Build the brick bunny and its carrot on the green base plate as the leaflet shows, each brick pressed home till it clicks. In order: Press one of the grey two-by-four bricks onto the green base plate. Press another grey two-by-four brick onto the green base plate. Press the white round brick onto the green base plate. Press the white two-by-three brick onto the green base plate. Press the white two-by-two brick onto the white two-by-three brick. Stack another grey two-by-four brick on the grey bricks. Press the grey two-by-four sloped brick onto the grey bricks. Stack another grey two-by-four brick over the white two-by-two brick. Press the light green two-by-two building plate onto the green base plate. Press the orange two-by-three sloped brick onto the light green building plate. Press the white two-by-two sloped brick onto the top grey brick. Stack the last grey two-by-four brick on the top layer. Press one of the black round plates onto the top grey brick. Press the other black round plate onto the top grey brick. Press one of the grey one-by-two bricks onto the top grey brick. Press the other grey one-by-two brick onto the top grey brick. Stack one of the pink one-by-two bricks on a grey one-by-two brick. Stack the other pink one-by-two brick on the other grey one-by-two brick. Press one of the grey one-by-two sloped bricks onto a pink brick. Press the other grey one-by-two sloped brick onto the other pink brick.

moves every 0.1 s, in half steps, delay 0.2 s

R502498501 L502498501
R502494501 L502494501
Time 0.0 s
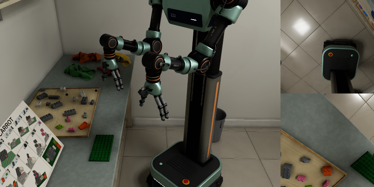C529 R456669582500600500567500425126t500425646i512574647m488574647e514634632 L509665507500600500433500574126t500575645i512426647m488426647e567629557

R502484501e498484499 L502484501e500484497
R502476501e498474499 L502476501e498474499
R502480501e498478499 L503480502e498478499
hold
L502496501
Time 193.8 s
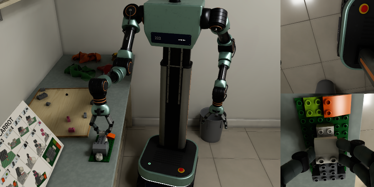C529 R449701517502599485599496491025t500478645i512520646m488520646e471653601 L615762613500600500405500531126t500575645i512426647m488426647e634647665

Rt500513496i500489497m500490497
Rt500501500i500499500m500499500
Rt500499500i500501500m500501500
Rt500498500i500503500m500503500
Rt500497500i500504500m500504500
R499500503t500492500i500510500m500509500
Rt500483500i500517500m500516500
Rt500478500i500522500m500522500
Rt500484500
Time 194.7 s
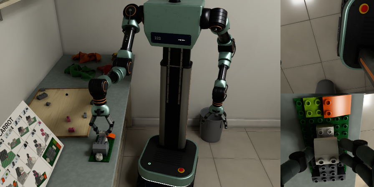C529 R449701517502599485599496491040t500471645i512528647m488528646e471653601 L615762612500600501405500531126t500575645i512426647m488426647e634647665

hold
hold
hold
R501484502
R499460503
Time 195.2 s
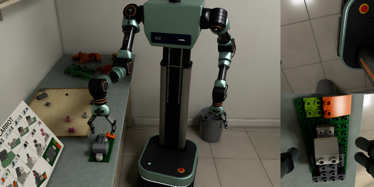C529 R449701517502599485599496491078t500452645i512547647m488547646e471653601 L615762613500600500405500531126t500575645i512426647m488426647e634647665

R480454520502512499500
R448470551503530497500
R425490573504544494500
R416504581504548494500
R412508583506550493500
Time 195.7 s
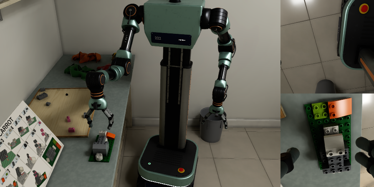C529 R444694522502599486598496480078t500452645i512547647m488547646e467654604 L616762612500600501405500531126t500575645i512426647m488426647e634647665

R416508581506552493500
R416508581505552496500
R417508580505550496500
R416506583505550496500
R416506581505550496500
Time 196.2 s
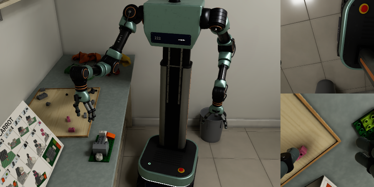C529 R418696547501599489574492433078t500452645i512547647m488547646e445657626 L615762613500600500405500531126t500575645i512426647m488426647e634647665

R416508581503550497500
R416508581503552497500
R416508583505552496500
R417508580505550498500
R416508581504550498500
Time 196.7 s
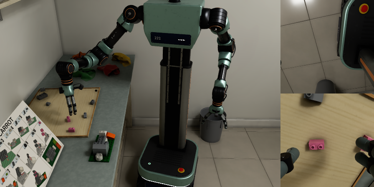C529 R395699569501600493533493406078t500452645i512547647m488547646e428648646 L615762613500600500405500531126t500575645i512426647m488426647e634647665

R416508583504550498500
R417506580504550498500
R417506580503550501500
R420506577503548501500
R422506576504548500500
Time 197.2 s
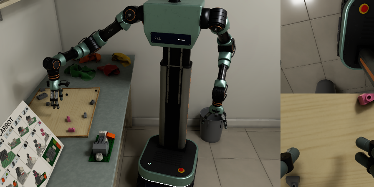C529 R372702592500600496484496401078t500452645i512547647m488547646e419636659 L615762613500600500405500531126t500575645i512426647m488426647e634647665

R434504564503542501500
R454504544503528501500
R473502527503516501500
R493498510501506502500
hold
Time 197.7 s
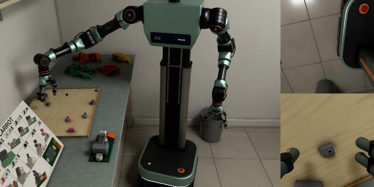C529 R354704610500600499450499413078t500452645i512547647m488547646e416631658 L615762613500600500405500531126t500575645i512426647m488426647e634647665

R503498501
R503498501500500500500
B500495497
B498483489
B496469480
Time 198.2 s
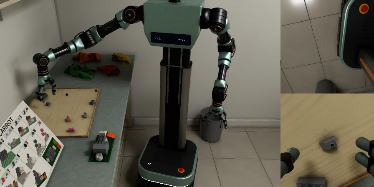C529 R354704611499600499448498414078t500452645i512547647m488547646e416631660 L615762613500600500405500531126t500575645i512426647m488426647e633647665

B496461475
R488508508 B496463477
B497475484
hold
hold
